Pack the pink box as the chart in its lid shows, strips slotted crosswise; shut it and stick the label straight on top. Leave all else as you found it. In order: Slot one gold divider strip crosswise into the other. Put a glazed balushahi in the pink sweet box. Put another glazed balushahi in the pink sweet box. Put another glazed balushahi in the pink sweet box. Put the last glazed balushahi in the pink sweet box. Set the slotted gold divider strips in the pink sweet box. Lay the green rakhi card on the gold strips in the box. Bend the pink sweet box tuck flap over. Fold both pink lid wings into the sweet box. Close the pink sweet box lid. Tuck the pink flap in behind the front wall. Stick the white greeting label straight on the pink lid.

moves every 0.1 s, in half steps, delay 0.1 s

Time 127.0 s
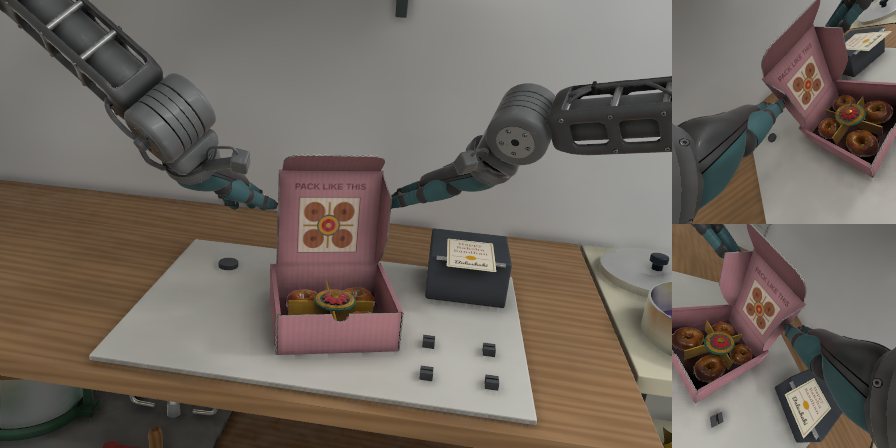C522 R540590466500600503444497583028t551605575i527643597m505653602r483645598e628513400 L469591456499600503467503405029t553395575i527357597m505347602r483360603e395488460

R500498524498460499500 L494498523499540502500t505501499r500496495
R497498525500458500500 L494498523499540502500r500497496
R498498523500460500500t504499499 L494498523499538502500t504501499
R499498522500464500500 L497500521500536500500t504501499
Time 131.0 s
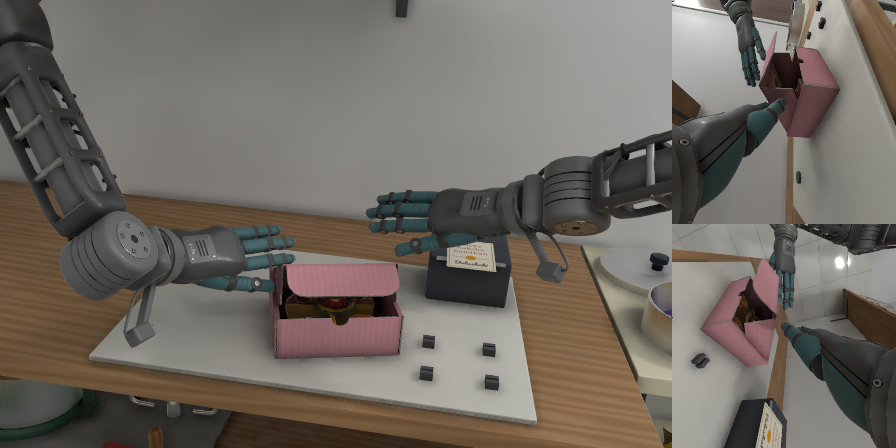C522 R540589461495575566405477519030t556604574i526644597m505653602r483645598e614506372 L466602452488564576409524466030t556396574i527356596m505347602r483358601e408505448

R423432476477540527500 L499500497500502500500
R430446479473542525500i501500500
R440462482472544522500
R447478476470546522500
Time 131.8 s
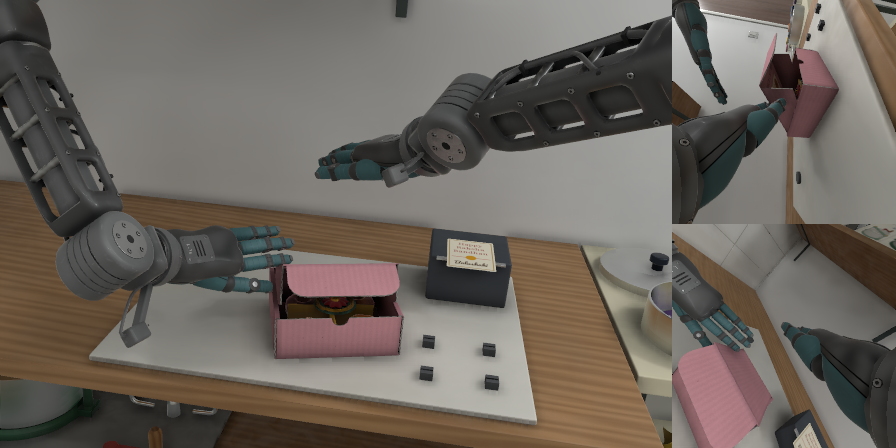C522 R515575450500595532446473580030t556604574i527644597m505653602r483645598e583495354 L466602452489564576409524466030t556396574i526357597m505347602r483358601e408505448

R451504467469548510500e454500505
R449500468470546508500e458506510
R454496470475540506500e466508513
R472496480485526504500e482508511
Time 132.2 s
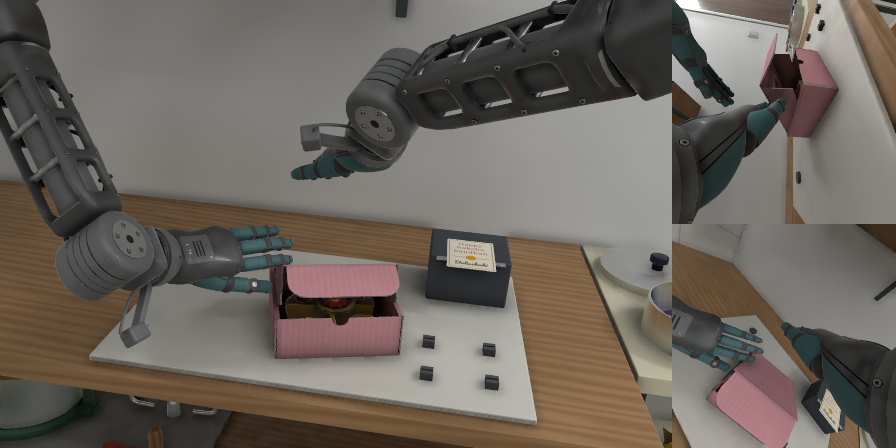C522 R505575442500599510478490597030t556604574i527644597m505653602r483645598e571494354 L466602452489564576409524466030t556396574i527357597m505347602r483358601e407505448

R489500491493512501500e497508507
R497500497497504501500e501506503 Lr500501500
R498500499 Lr500497496
Li501499499
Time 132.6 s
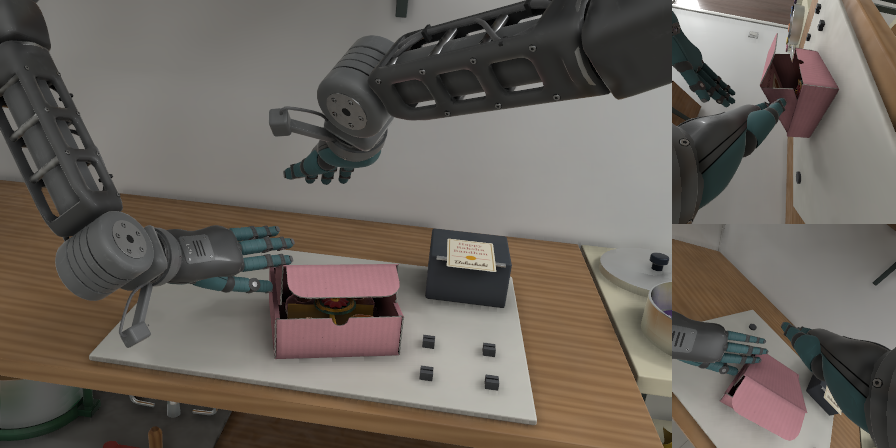C522 R502575440499600505487495599030t556604574i527644597m505653602r483645598e569495356 L466602452489564576409524466030t556396574i527357597m505347602r483360603e407505448

hold
Rt501499500i500499501
Rt512491505i499493507m500497504r500497503
Rt523466521i498486514m501484513r501471519
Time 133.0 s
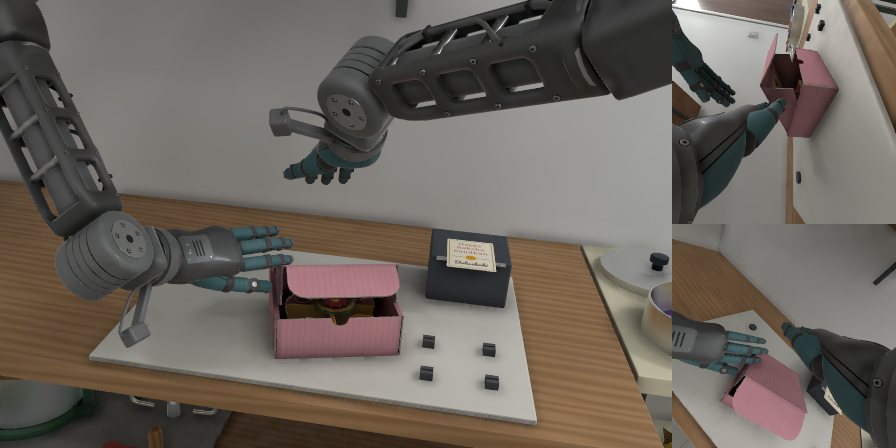C522 R502575440499600505487495599030t556604574i527643598m505653602r483645598e569495356 L466602452489564576409524466030t556396574i527356596m505347602r483358601e407505448

Rt512436539i497471522m501471519r504420515
Rt477414545i498470520m502461518r507402477
Rt443419531r506428449 Li500501500
Rt449447513i499489505m501482504
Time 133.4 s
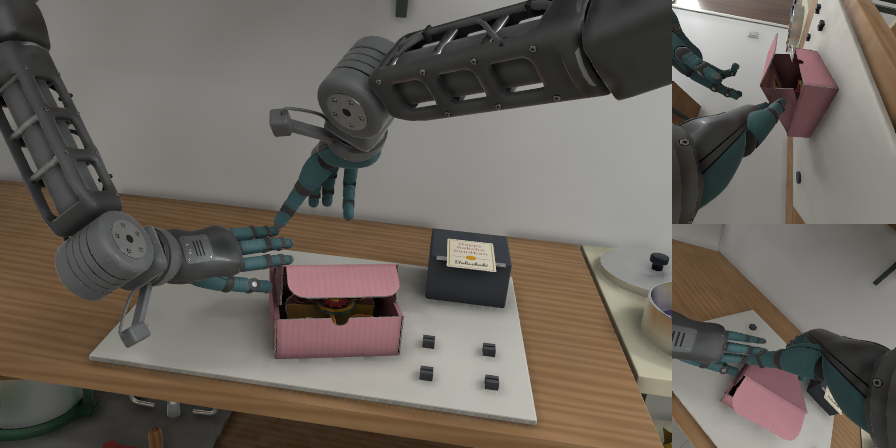C522 R502575440499600505487495599070t562531619i524613621m506618623r488551600e569495356 L466602452489564576409524466030t556396574i527356596m505347602r483358601e407505448

Rt469469499r501497480
Rr500500495 Li501500500
R500502500t493505499i500488501m500490500 Li501499500
R499506497t495511500i500484501m500487500e508508506
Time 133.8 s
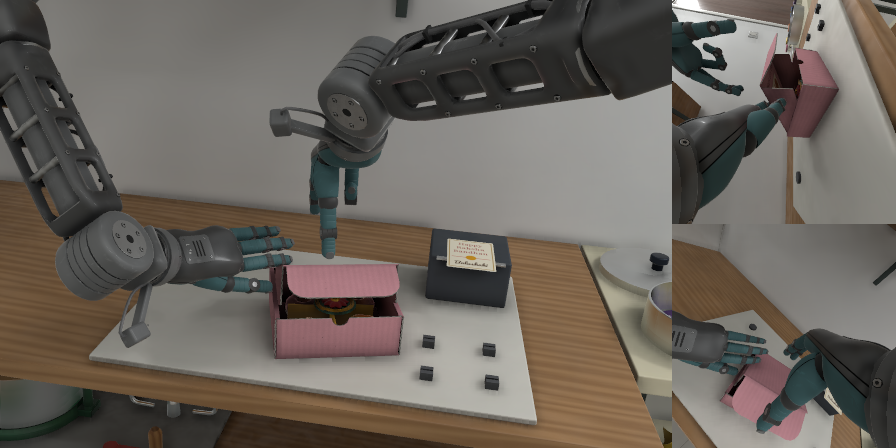C522 R502575440499600505487495599096t520489624i523606624m507607625r490540567e569495356 L466602452489564576409524467029t556396574i527357597m505347602r483358601e407505448

R499512497t496513500i500485500m500488500e515516511 Li501500501
R499514497t498511500i500488500m500488500e516520514
R499514497502500501500t499513500i500487500m500488500e514520513 Li501500500
R499514497t500512500i500493500m500488500e514520513 Li500502502
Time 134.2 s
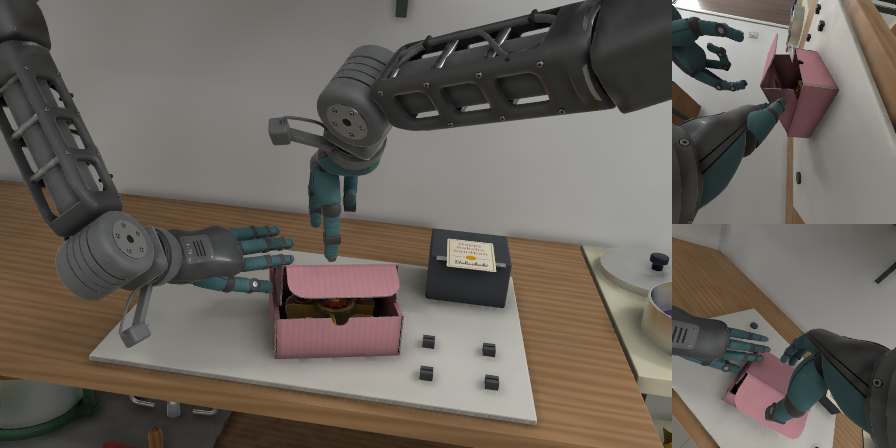C522 R502577440499600505487495599068t515505624i523586625m507591625r490540566e571498358 L466602452489564576409524467030t556396574i527356596m505347602r483358601e408505448

R499516497t500505500i500495500m500494500e516520514
R498514499502500501500t500503500i500498500m500495500e515520516 Li501501501
R499514497t501500500m500499500e513518515
R499514497t501506500i500497500m500497500r500501498e513518515 Li501500499r500501500
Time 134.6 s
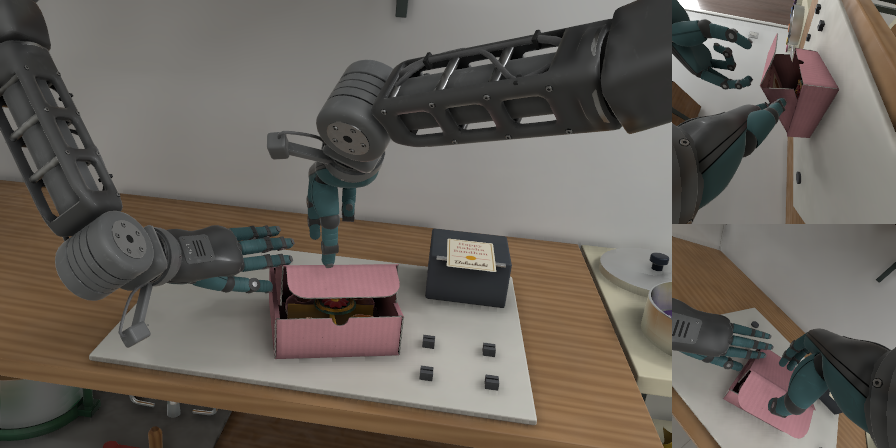C522 R501580439499600507487493599052t515513624i523579625m507581625r490540566e575502361 L466602452489564576409524467029t556396574i527357598m505347602r483358601e407505448

R499514497t500501500i500500501m500499500r500501500e512518517 Lr499497496
R499516497502502501500t500507499i500496500m500496499r500500499e512518517
R499516497t499499500i500501500m500499500r500500501e510514516
R499514497e506510511 Lr500496495e504504506
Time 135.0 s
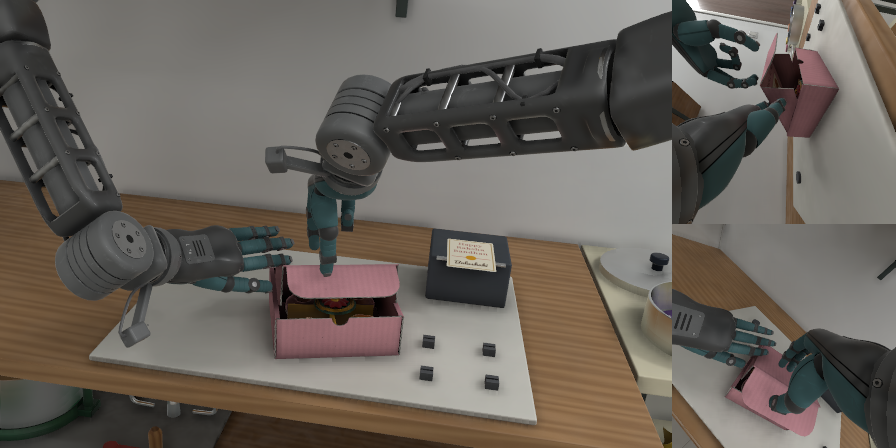C522 R501584439499600508487492599044t515518624i523577625m507578625r490540566e577506364 L466602452489564576409524467029t556396574i527357597m505347602r482358602e407505448

R500514500 Li501499500
R500516500
R500514500t500499500 Lr500501500
R500514500 Lr500497496
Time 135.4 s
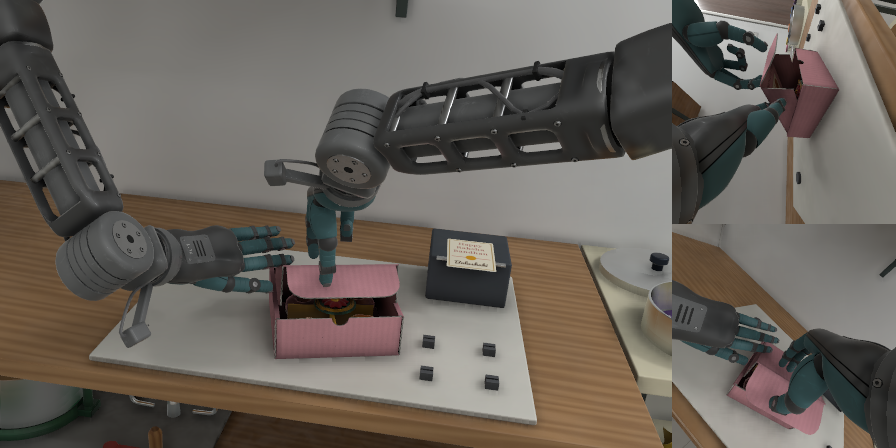C522 R501587439499600508488492599048t515516624i523579625m507579625r490541566e578507366 L466602452489564576409524467030t556396574i527356596m505347602r483358601e408505449

R500512500 L494496508495504502500i500501501
L479484537477514507500
L465474572461522513500
R499502502 L462478602453528512500
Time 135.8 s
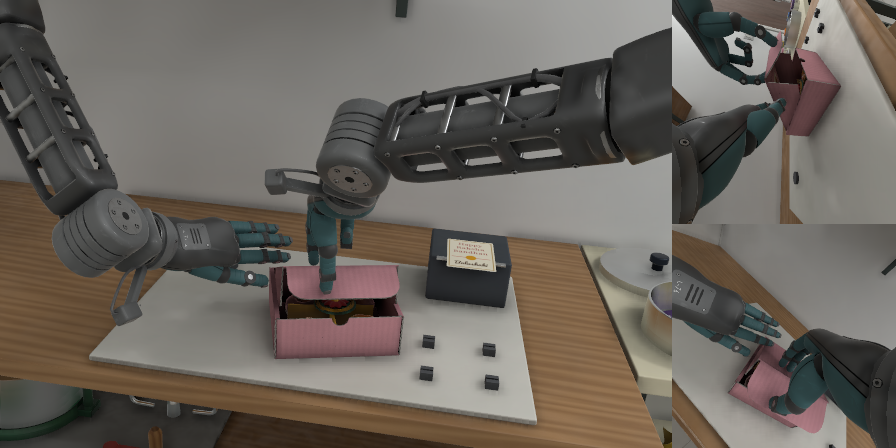C522 R501588438499600508487492599049t515515624i523579625m507579625r490541566e578508366 L463600456491571569406517470030t556396574i527357597m505347602r483358601e404501453

L474496609453528507500
L489522601455524506500
L506544578460520506500
Rm500499500 L524564544472514505500
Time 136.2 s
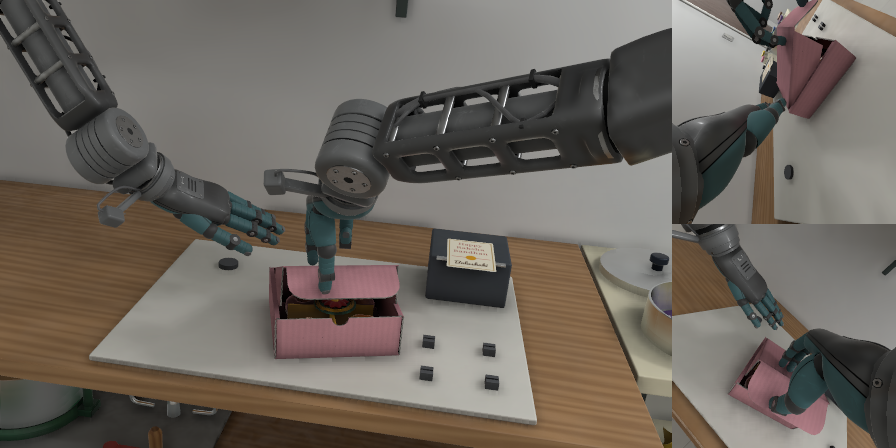C522 R501589439499600508487492599049t515515624i523579625m507579625r490541566e578508366 L459602476496589545401503484030t556396574i527357597m505347602r483358601e393482470

L532566517481510502500
L528548491
L516524485
hold
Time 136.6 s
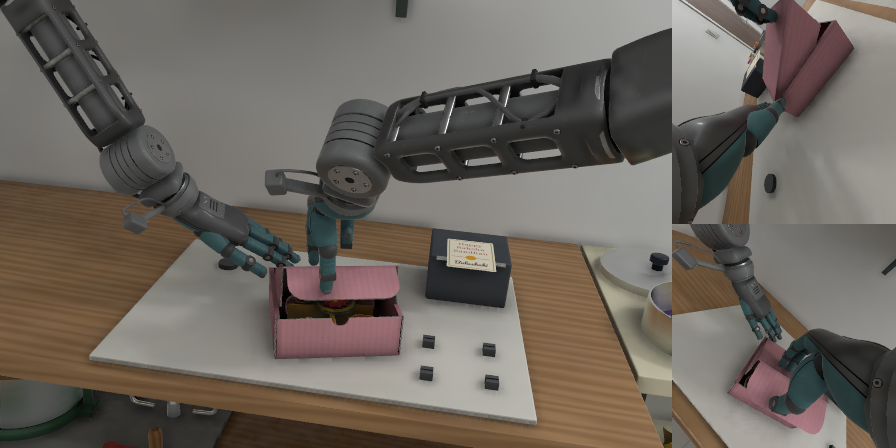C522 R501589439499600508487492599048t515515624i523579625m507578625r490541566e578508366 L465613479497594534401500490030t556396574i527357597m505347602r483358601e398489473

L500502496
hold
hold
R500506500513500501500m499500500
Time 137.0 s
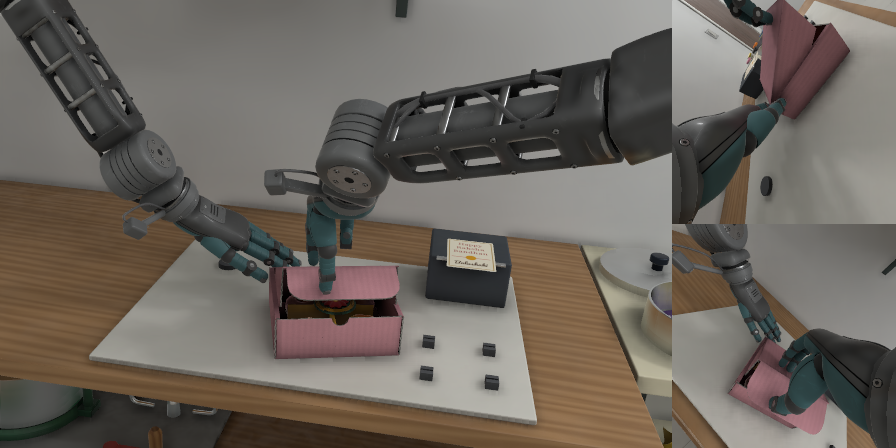C522 R501589439499600508488492599048t515515624i523579625m507578625r490541566e578508366 L465614477497594534401500490030t556396574i527357597m505347602r483358601e398490472

R499510502523500502500
R499512502530498503500 Lr500501500
R498512504529498504500 Li500500499r499497496
R499516506527500504500m501500500
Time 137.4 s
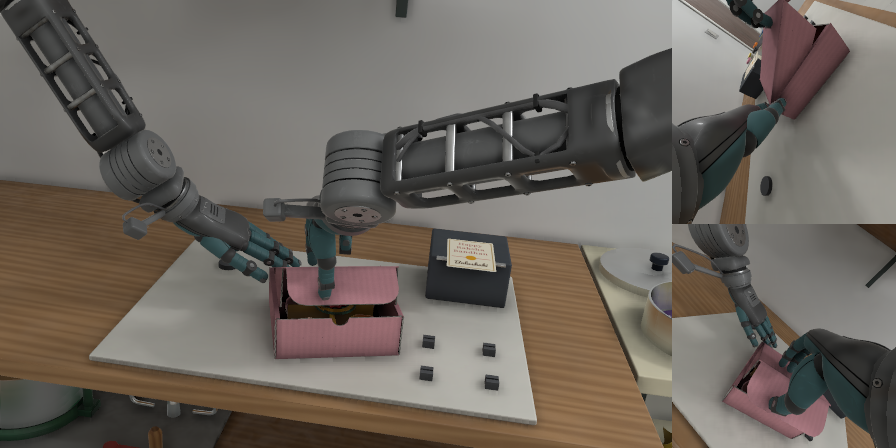C522 R501590440498597523487476596049t515515624i523579625m506578625r490541566e580510369 L465614477497594534401500490030t556396574i527357597m505347602r483360603e398490472

R499516513523500504500
R496516518516500503500t500501500
R498516519510500502500 Li501499499
R498516519502500501500 Lr500497496
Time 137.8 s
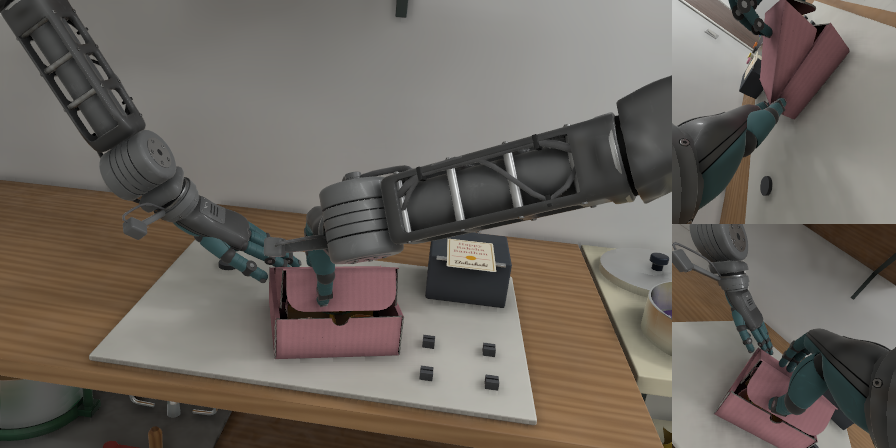C522 R500593442495593537488463592049t515514624i523579625m507578625r490541566e582514374 L465614477497594534401500490029t556396574i526357597m505347602r482358601e398490472

R498516514496500498500
R500516504490500498500 Li501500500
R502514496487500499500t501502500
R501510494489500499500 Li501500501
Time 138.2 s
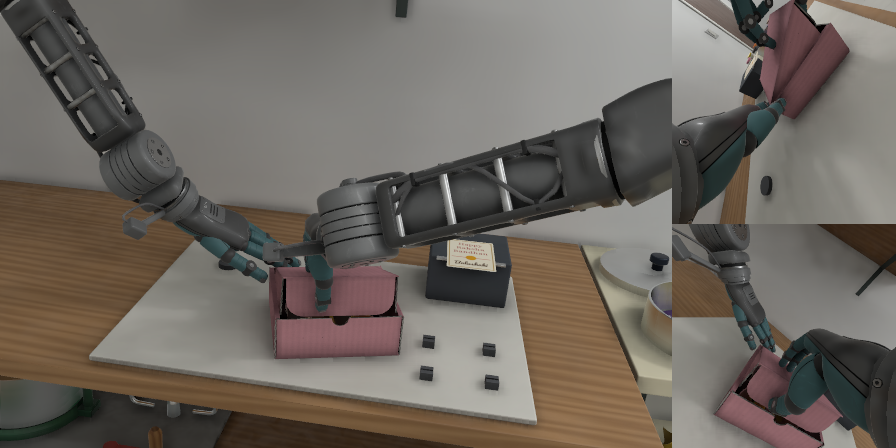C522 R500597444496594534488466593050t515513624i523579625m507579625r490541566e581516376 L465614477497594534401500490030t556396574i527356596m505347602r483358601e398490472

R500506496494500499500t500504500
Rt500505500i500498500m499498500
R501500498498500499500t500508499i500496500m500496499r500500498
Rr500500497 Li500501501
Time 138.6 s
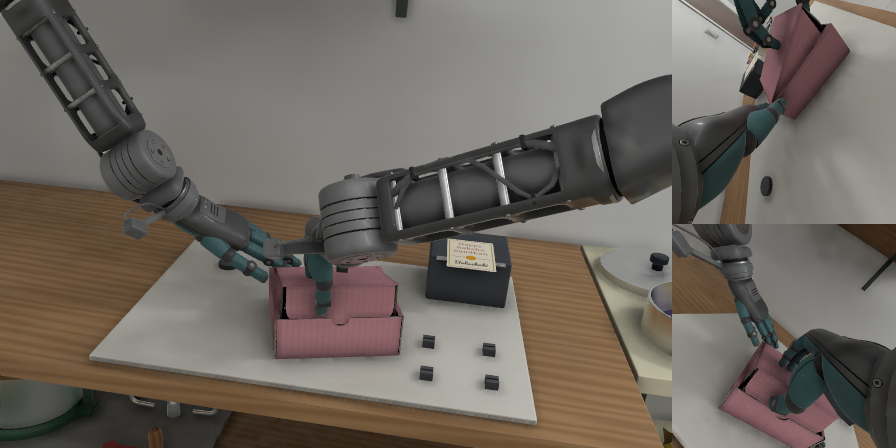C522 R500597443496595530488470594049t515516625i523578625m506580625r490541566e580515375 L465614477497594534401500490030t556396574i527356597m505347602r483358601e398490472

Rt500507499i500496500m500495499
R500502500r500500497
Rt500504500i500497500r500500497 Li501500499
Rt500502500i500498500m500497500
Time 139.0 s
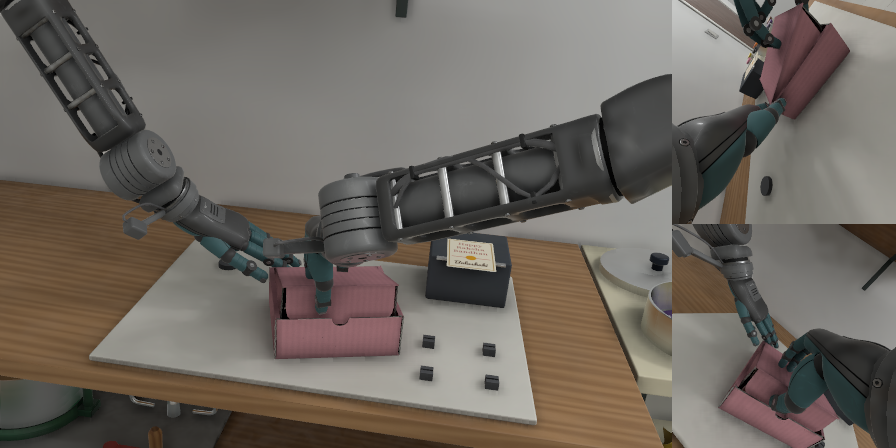C522 R500597443497595530488470595046t515517624i524577626m506579625r490541562e580515375 L465614477497594534401500490030t556396574i527357597m505347602r483358601e398490472

R500500500497500501500i500499500m500498500
R502502496487500499500t500501500m500499500r500500501 Li500500501
R502502495475500497500t500500499i500501500m500502500
R501500494469500497500t500497500i500504500m500504500 Li500499500
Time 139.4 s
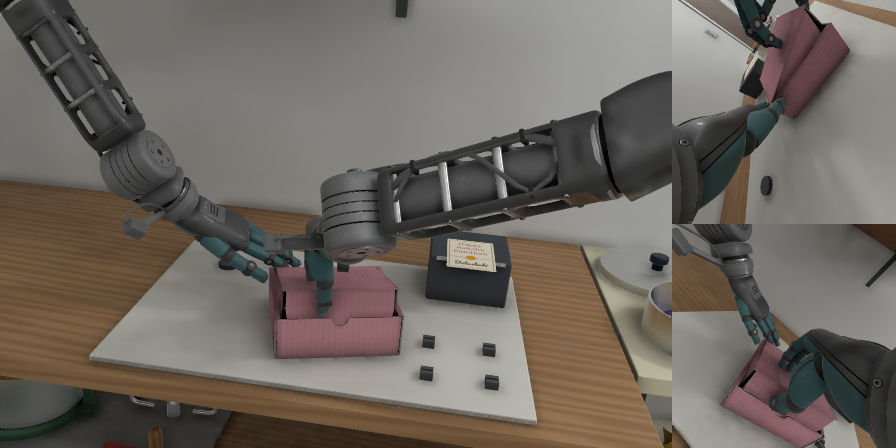C522 R501598443497597525487475596046t515517624i524577626m507578625r490541561e580515375 L465614478497594534401500490030t556396574i527357597m505347602r483358601e398490472

R501502494467500496500t500494500i500506500m500506500
R502504496465500495500t500493500i500507500m500507500r500500502 Li500499499
R501506498463502494500t500495500i500506500m500506500r500500503 Li500503503
R500508500467500496500r500500503e482506511
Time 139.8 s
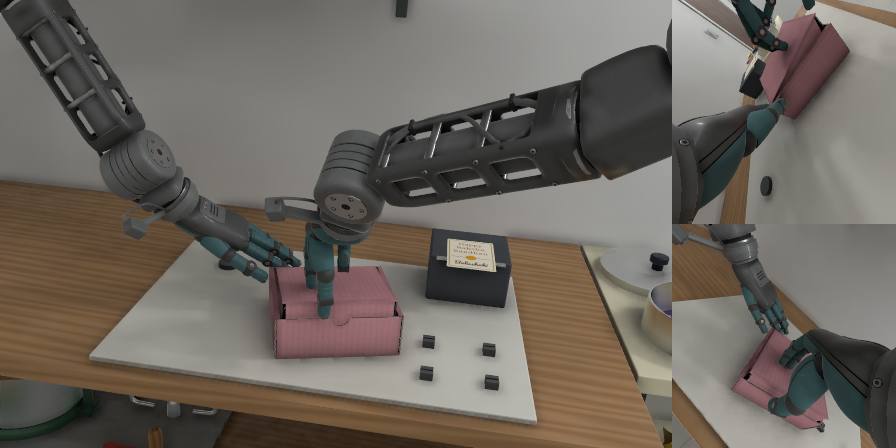C522 R501598441500600500487499599058t515511624i524584626m507585625r490541563e574511370 L465614477497594534401500490030t556396574i527356597m505347602r483358601e398490472

R498510499473500496500e495516522 Li500502502
R501510498481500498500i500501499m499500500r500500501 Li500499498
R499506497487500499500m500499500 Li500498497
Ri500499499m500497500
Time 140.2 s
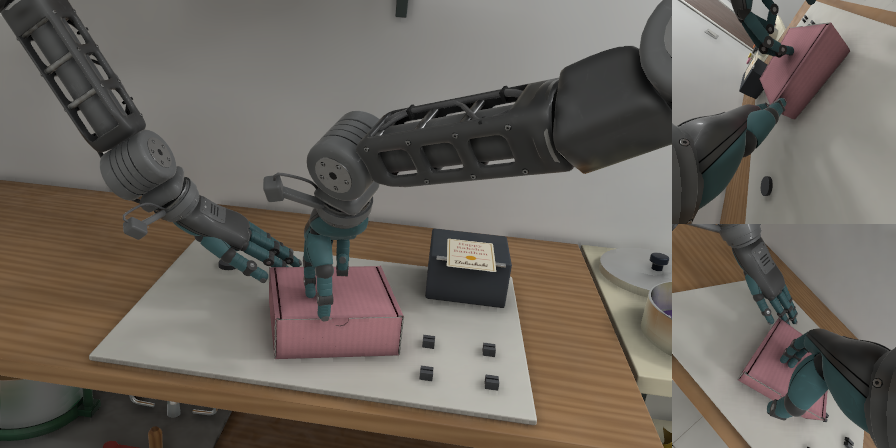C522 R501600440501599483488517598063t515509624i524587625m506588625r490541565e571512373 L465614478497594534401500490029t556396574i526358599m505347602r483358601e398490472

Ri500498500
Rm500497501
Ri500498501m500498501
Rt500501500i500498500m500498500r500500501 Li501500501
R510482502504500502500t500512500i500487500m500488500 L499488502i501500500
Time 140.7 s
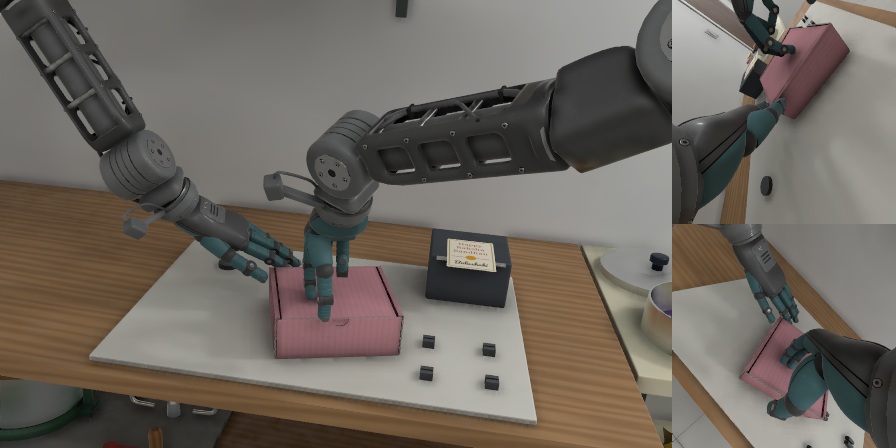C522 R501600440502598482487518598061t515509624i524585625m506585625r490541565e571513373 L465614478497594534401500490030t556396574i526357597m505347602r483358601e398490472

R523452506512502503500i500488500m500488500 L500466504
R548446515524504509500t500511500i500489500m500488500 L498452504
R574464525539506516500t500502500i500499500m500499500r500500499 L496448498498500499500
R593482532546506519500t500507499i499496500m500497499r500500498 L496458485490498498500
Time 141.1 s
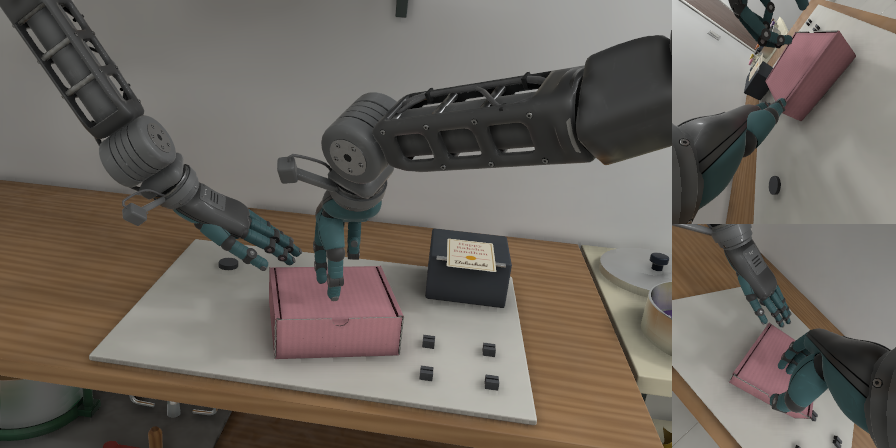C522 R505593442499600490488509599038t515520624i524573625m506573625r490541566e577510369 L464608478496594534401500490029t556396574i527357597m505347602r483358601e396485473

R599488534550506521500t500500499i500499500r500499500e609484493 L494472469482496496500
R596488535549508522500t501506499i500495500m500494499r500500499e608490510 L489486456477496496500r500501500
R596490535549508522500t500499500i501500500m500501500r500500501e608496527 L489492451477496498500r500497496
R594490534549508522500t500506500i500497500m500499500r500500499e604502547 L489494451477496498500
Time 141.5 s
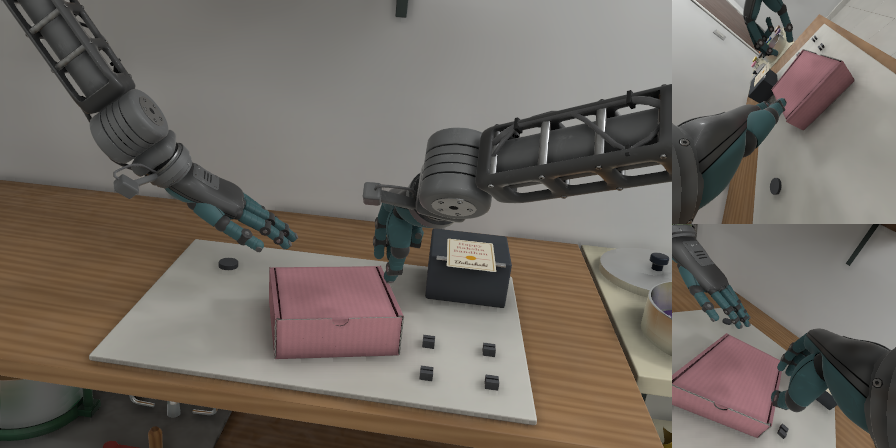C522 R524589450485596524495475597031t515524624i524570625m506570625r490540565e599507367 L463601472498597524401501488030t556396574i527357597m505347602r483359602e392479473

R594492534550506521500t500498501i500501500m500501501r500500501e594506558 L489492451477494496500
R592492535550506521500 L488494453477494496500
R588492534547506522500i500502500 L490494454477496496500
R567492526536506518500 L492496465484498497500
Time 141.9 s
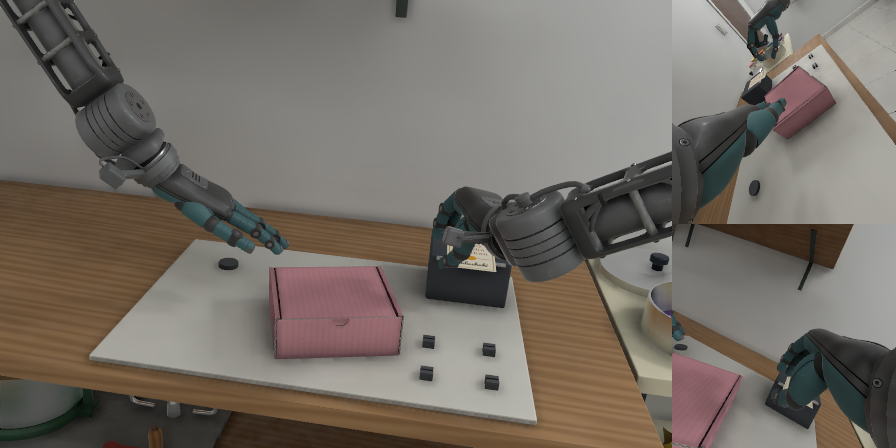C522 R544587458475579556504443582030t515525624i524569625m506570625r490540566e618508377 L461600461499600508401500484030t556396574i527357597m505347602r483358601e391476472

R537496515519504511500 L494498480492498498500
R511498505507502503500
hold
hold
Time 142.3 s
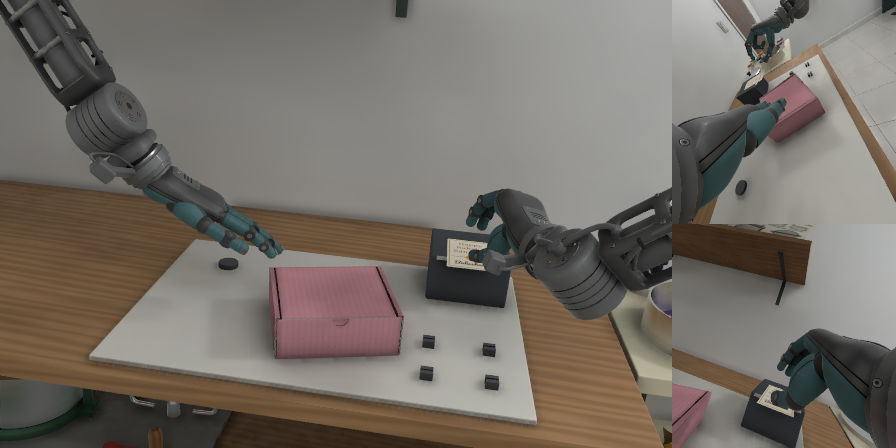C522 R553585461470566569512431571032t515523624i524570625m506570625r490540566e623509383 L460599456500600500402500482030t556396574i527357597m505347602r483358601e391476472

L500500500
hold
R501518507502500501500
R504546515506500501500
R504564524509500500500
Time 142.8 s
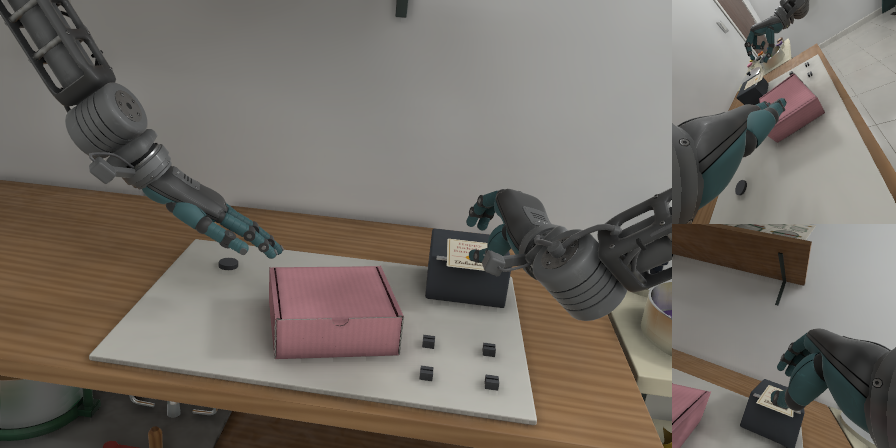C522 R553587462470565570512430571032t515523624i524570625m506570625r490540566e622510383 L460599456500600500402500482030t556396574i527357597m505347602r483358601e391476472

R504566526510500498500 L500500500498500499500
R505548528
R506524531
R507508534
